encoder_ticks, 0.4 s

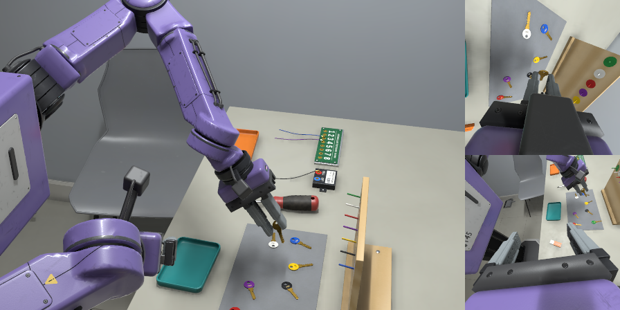R joints 111 67 81 122 129 70 -74, 381 -78 277, -18 81 -56, 98 18 -6, 94. L joints 133 54 34 124 47 57 -16, 530 245 101, 56 2 -83, 81 18 55, 19. Torso joints 704. Camera 654 -720 827, -18 84 -51, 98 21 1
3308,2809,2966,3436,3510,2839,1202,94,3561,2661,2436,3461,2580,2698,1863,19,704

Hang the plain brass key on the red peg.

3308,2809,2966,3436,3511,2839,1202,94,3609,2523,2363,3385,2596,2597,1485,0,704
